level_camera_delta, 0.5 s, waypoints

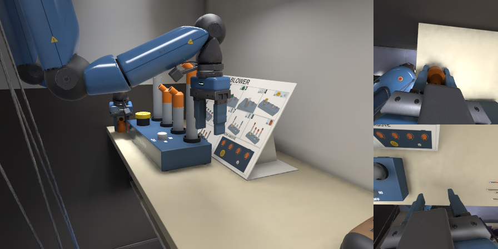R 58 164 647, 3 100 1, 59 -1 -81, 60. L -299 309 1199, -11 94 32, 95 0 31, 38. Base. Camera 330, 0 24 97, 100 -1 0

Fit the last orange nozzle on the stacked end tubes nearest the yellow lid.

R500500500 L523429478494538499494 B500500500
